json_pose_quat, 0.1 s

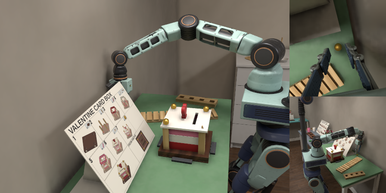R 633 177 889, -2 11 -99, 99 13 -1, 42. Base. Camera 37 1114 1464, 41 -82 -40, -90 -42 -6
{"arm": {"position": [0.633, 0.177, 0.889], "rotation": [0.047, -0.659, -0.750, -0.035], "gripper": 0.042}, "base": [0.000, 0.000, 0.000]}

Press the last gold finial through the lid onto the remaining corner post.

{"arm": {"position": [0.632, 0.176, 0.869], "rotation": [0.047, -0.658, -0.750, -0.039]}}
